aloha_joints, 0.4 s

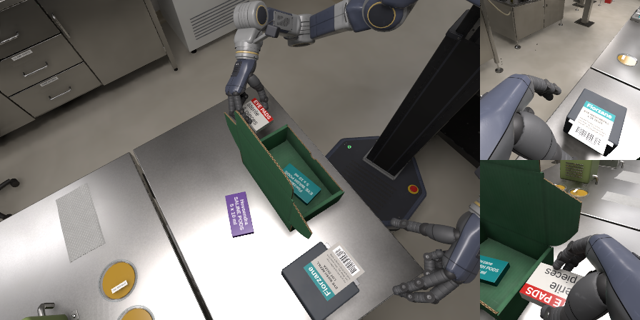R joints 82 55 -53 104 83 -82 20, 462 -318 1008, 9 58 -81, 100 -7 6, 50, tips 15 12 124, 24 76 125, 5 79 126, -10 42 56, -22 42 51. L joints 51 92 -76 112 52 -71 115, 556 127 1072, 39 -55 -74, -82 -58 0, 96, tips 15 12 123, 24 -105 124, 6 -106 125, -10 -40 66, -22 -39 59. Torso joints 529. Base. Camera 765 13 1617, -25 -38 -89, -69 71 -11
[0.883, 1.603, -1.327, 1.954, 0.909, -1.247, 2.003, 1.00, 0.015, 0.012, 0.123, 0.024, -0.105, 0.124, 0.006, -0.106, 0.125, -0.010, -0.040, 0.066, -0.022, -0.039, 0.059, 1.425, 0.956, -0.920, 1.807, 1.444, -1.432, 0.357, 0.52, 0.015, 0.012, 0.124, 0.024, 0.076, 0.125, 0.005, 0.079, 0.126, -0.010, 0.042, 0.056, -0.022, 0.042, 0.051, 0.529, 0.000, 0.000, 0.000]

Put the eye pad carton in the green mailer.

[0.883, 1.603, -1.327, 1.954, 0.910, -1.248, 2.003, 1.00, 0.015, 0.012, 0.123, 0.024, -0.106, 0.124, 0.005, -0.106, 0.125, -0.010, -0.040, 0.066, -0.022, -0.039, 0.059, 1.232, 1.001, -0.972, 1.925, 1.413, -1.385, 0.544, 0.37, 0.016, 0.027, 0.123, 0.023, 0.072, 0.124, 0.005, 0.068, 0.123, -0.010, 0.042, 0.057, -0.021, 0.041, 0.051, 0.529, 0.000, 0.000, 0.000]
